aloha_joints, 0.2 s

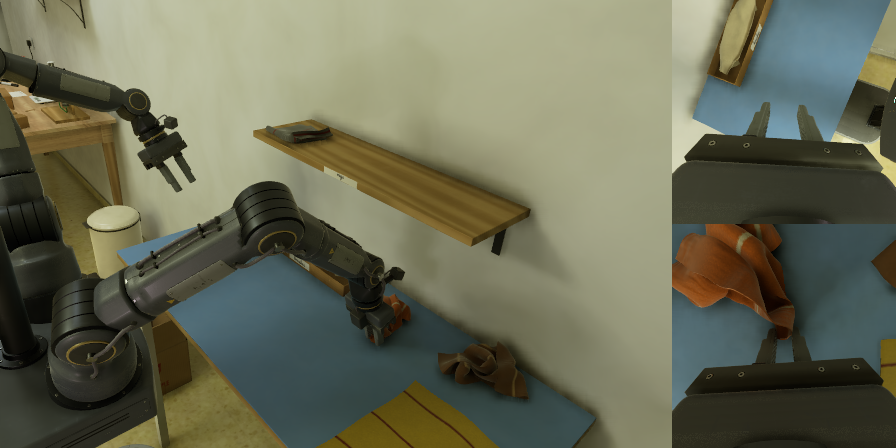R joints 20 48 7 80 -35 35 6, 604 -337 14, 28 0 -96, 1 -100 0, 20. L joints 79 7 76 111 2 49 -83, 426 217 241, 31 -43 -85, -93 -31 -19, 39. Torso joints 522. Base. Camera -74 -911 784, 60 64 -48, 75 -66 6
[1.383, 0.114, 1.332, 1.945, 0.026, 0.857, -1.445, 0.35, 0.340, 0.842, 0.118, 1.396, -0.603, 0.606, 0.113, 0.18, 0.522, 0.000, 0.000, 0.000]

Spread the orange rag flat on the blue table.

[1.383, 0.114, 1.332, 1.945, 0.026, 0.857, -1.445, 0.36, 0.340, 0.831, 0.108, 1.423, -0.609, 0.561, 0.131, 0.09, 0.522, 0.000, 0.000, 0.000]
